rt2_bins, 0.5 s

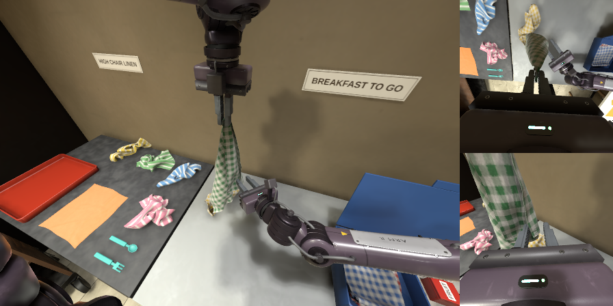R 498 44 252, 78 58 -24, 60 -80 0, 29. L 474 103 503, 0 0 -100, -15 -99 0, 8. Base. Head 12 40. Camera 139 17 688, 75 16 -65, 21 -98 0

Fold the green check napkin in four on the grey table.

0 129 129 128 129 127 128 255 128 128 128 128 128 128 245 128 128 128 128 128
